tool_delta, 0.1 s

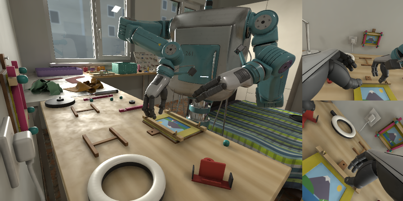R 28 213 529, 7 99 12, -74 14 -66, 24, tips 15 28 124, 24 66 126, 6 66 125. L 156 123 458, -62 66 42, 60 6 80, 35, tips 15 -20 125, 24 -70 125, 7 -70 125. Base. Camera 275, 1 30 95, 100 -4 0

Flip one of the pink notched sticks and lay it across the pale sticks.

R462495499521498476502t500499500i500501500m500501500 L538494519499533501496t500498499i500502500m500502500 B500500500
